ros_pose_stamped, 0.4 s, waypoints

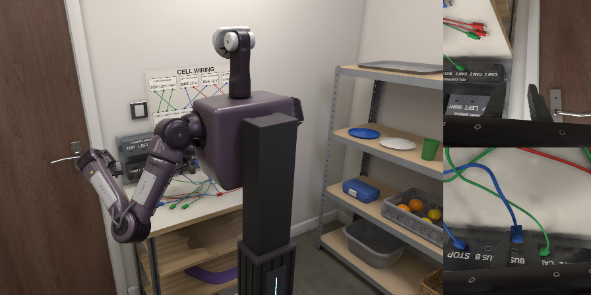R 591 19 100, 61 -4 -79, -10 99 -13, 15. L 487 368 208, 74 -18 -64, 23 97 -1, 31. Base. Camera -786 538 792, 82 -45 -36, -49 -87 -2
right_pose: {position: {x: 0.5908, y: 0.0189, z: 0.1000}, orientation: {x: -0.069, y: 0.944, z: -0.046, w: 0.319}}
right_gripper: {position: 0.0149}
left_pose: {position: {x: 0.4875, y: 0.3682, z: 0.2084}, orientation: {x: 0.104, y: 0.901, z: -0.051, w: 0.419}}
left_gripper: {position: 0.0307}
base: {forward: 0.0000, left: 0.0000, turn_left: 0.000}

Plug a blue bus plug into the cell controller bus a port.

right_pose: {position: {x: 0.6459, y: 0.0187, z: 0.0883}, orientation: {x: 0.007, y: 0.946, z: -0.001, w: 0.323}}
right_gripper: {position: 0.0003}
left_pose: {position: {x: 0.4876, y: 0.3684, z: 0.2084}, orientation: {x: 0.104, y: 0.901, z: -0.051, w: 0.419}}
